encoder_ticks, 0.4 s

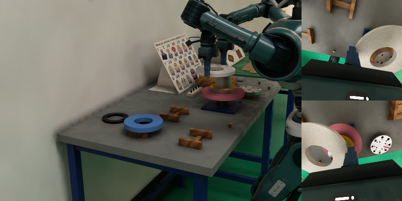R joints 119 51 -112 122 -75 82 67, 375 -195 194, 1 0 -100, -2 -100 0, 0. L joints 118 13 -109 103 -65 75 82, 383 0 196, -1 2 -100, 1 -100 -2, 0. Torso joints 420. Base. Camera -205 1558 620, 47 -83 -31, -88 -48 -3
3401,2630,774,3437,1198,2978,2815,0,3385,2196,810,3218,1304,2901,2984,0,420,0,0,2048

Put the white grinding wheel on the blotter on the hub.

3427,2731,744,3509,1185,2971,2784,0,3379,2119,834,3213,1304,2855,3054,0,420,0,0,2048
